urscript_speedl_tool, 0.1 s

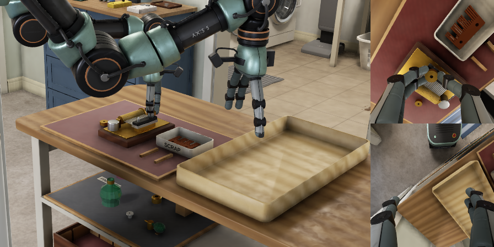R 139 436 1148, 0 100 1, -26 -1 97, 126, tips 0 -75 146, 12 74 147, -12 74 147. L -70 612 1619, 0 100 1, -8 1 -100, 16, tips 0 18 145, 12 -15 147, -12 -17 146. Base. Camera 693, 1 37 93, 100 -4 0

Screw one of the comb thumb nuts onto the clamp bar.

speedl(in_tool([0.000, 0.000, 0.000, 0.00, 0.00, 0.00]), a=5) # right
rq_move(0) # right
set_thumb([0.000, 0.000, 0.000]) # right
set_index([0.000, 0.000, 0.000]) # right
set_middle([0.000, 0.000, 0.000]) # right
speedl(in_tool([-0.004, -0.001, -0.004, -0.04, 0.01, 2.06]), a=5) # left
rq_move(253) # left
set_thumb([0.000, 0.000, 0.000]) # left
set_index([0.000, 0.000, 0.000]) # left
set_middle([0.000, 0.000, 0.000]) # left
set_base([0.000, 0.000, 0.00])
